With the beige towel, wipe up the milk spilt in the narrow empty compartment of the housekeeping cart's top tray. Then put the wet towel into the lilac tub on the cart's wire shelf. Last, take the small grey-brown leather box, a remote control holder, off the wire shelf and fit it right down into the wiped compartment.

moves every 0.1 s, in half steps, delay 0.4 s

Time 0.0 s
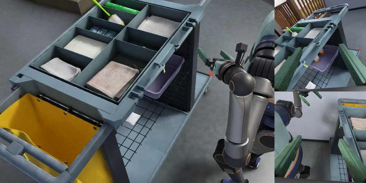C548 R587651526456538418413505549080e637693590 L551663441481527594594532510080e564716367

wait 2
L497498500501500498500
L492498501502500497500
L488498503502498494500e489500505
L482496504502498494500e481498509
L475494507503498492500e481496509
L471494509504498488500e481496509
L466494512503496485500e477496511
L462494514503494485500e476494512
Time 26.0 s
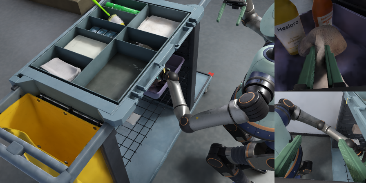C548 R587697526456538418413505549080e637740590 L496786552460546579589500545017e534764434

hold
hold
hold
L498500499500500500540
L498500499500500500540
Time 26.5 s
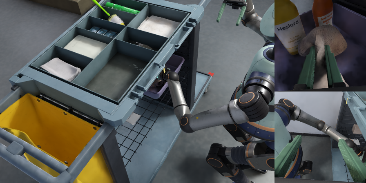C548 R587697526456538418413505549080e637740590 L496786552459546579589500546017e534764434

L498500499500498500540
L500500500500498500540
L502500501500500500539
hold
hold
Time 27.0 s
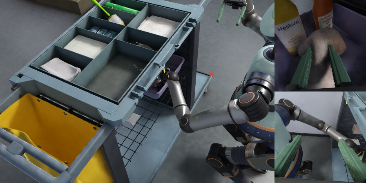C548 R587697526456538418413505549080e637740590 L496786551459546579589500546037e534764434

hold
hold
hold
L500498500
L507482490501502498500
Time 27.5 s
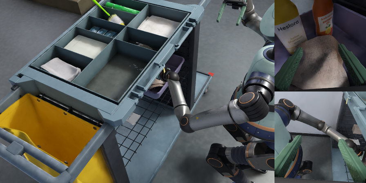C548 R587697526456538418413505549080e637740590 L496786552459546579589500546080e534764434

L515462479503506500500
L515446459503508500500
L513438442501510498500
L491452424500506497500
L466478411498500496500e484468417
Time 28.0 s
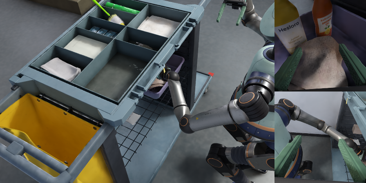C548 R587697526456538418413505549080e637740590 L497784550460545580589499545080e534764433

L451498404496494495500e490468416
L444504404495492496500
L443506406495492496500
L443508406495492496500
L445508405495492496500
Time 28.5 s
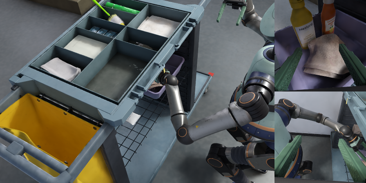C548 R587697526456538418413505549080e638740590 L496773534464546582591498541080e529757415

L444508404494492495500
L443508406494490495500
L441506407495488496500e514466451
L442506403495486496500
L442504403495484496500
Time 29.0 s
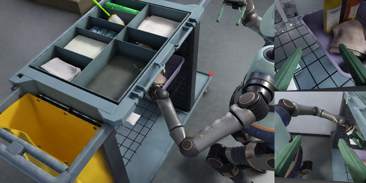C548 R587697526456538418413505549080e637740590 L481774508460550577588497548080e530750395

L441506405495482496500
L441506405496480499500
L441504405496478499500
L441504405496476499500
L444506407496476499500
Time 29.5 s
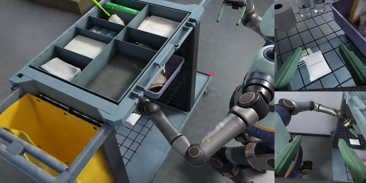C548 R587697526456538418413505549080e638740590 L465776482453555569581496558080e534741382

L445504410496478499500
L454502424496482499500
L467502446496486499500
L483500473497492500500
L494500491
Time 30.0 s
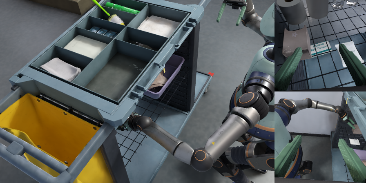C548 R587697526456538418413505549080e638740590 L448777453440559555566498575080e538737375

hold
hold
L500500500
hold
L492502504
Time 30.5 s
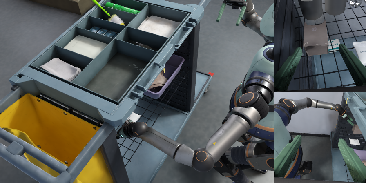C548 R587697526456538418413505549080e638740590 L442778444436560548560499580080e539736374

L474508515494498501500
L453516527490498503500
L438520537489498505500e458520571
L437524535489498505500
L446526530490498503500
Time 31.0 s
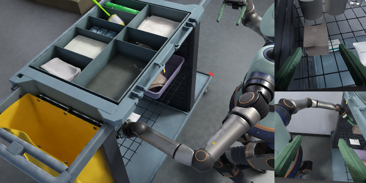C548 R587697526456538418413505549080e638740590 L441778444436560548560500580080e538737374

L464532518493498502500
L483534510
L494532501499500502500
L495522494
L494514491
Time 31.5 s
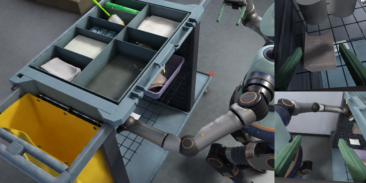C548 R587697526456538418413505549080e638740590 L426784453434563541558509581080e529742392

L494512491502500497500
L498516493505500494500
L500514497508500493500
L500516500509500494500
L499516502509500494500
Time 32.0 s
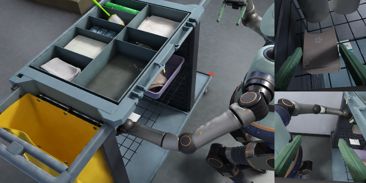C548 R588697526456538418413505549080e638740590 L424790452433562541558510581080e528745397

L500512500506498495500
hold
L502502501500500500500
L500500500
hold
